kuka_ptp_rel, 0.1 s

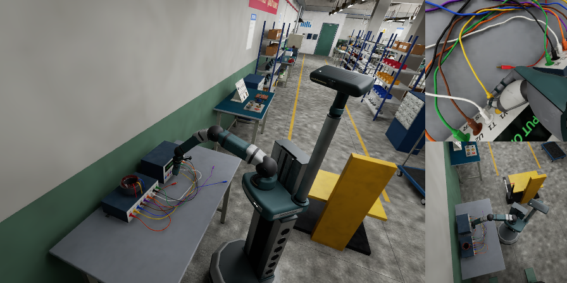R joints 52 68 69 29 -112, 433 -532 54, -18 -67 -72, 48 58 -66, 1, tips 16 36 124, 16 58 126, 6 45 63. Torso joints 747. Base. Camera 698 741 1108, -33 -79 -51, -94 34 8

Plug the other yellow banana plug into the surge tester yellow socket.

PTP_REL {A1 -0.02, A2 0.46, A3 -1.00, A4 0.54, A5 0.02}
GRIP(0.0)
